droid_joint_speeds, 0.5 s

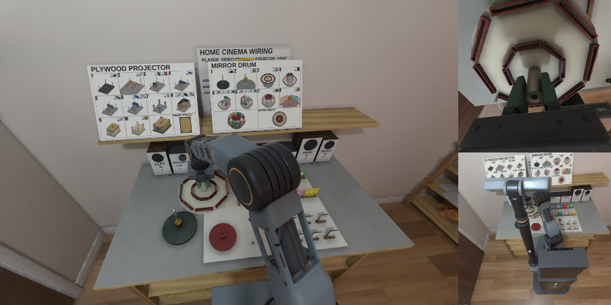R joints -26 29 90 -1 60 26, 507 216 196, 1 -1 -100, 1 -100 1, 24. Torso joints 481. Base. Head -6 39. Camera 25 158 740, 77 -8 -63, -10 -100 0

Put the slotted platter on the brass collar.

[-0.43, -0.12, -0.12, 0.00, 0.24, 0.43, 1.00, 0.000, 0.000, 0.000, 0.000, 0.00, 0.00]
